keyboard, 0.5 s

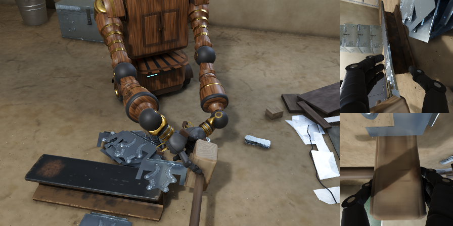R 86 800 853, 72 68 -15, 15 5 99, 90, tips 0 -53 145, 23 55 146, 0 55 146, -23 55 147. L -3 869 975, -81 32 -49, 27 95 17, 55, tips 0 37 145, 23 -36 147, 0 -35 146, -23 -36 147. Camera 1004, -1 57 82, 100 2 0

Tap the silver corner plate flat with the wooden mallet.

R> a27 f1 w2 e1 x15
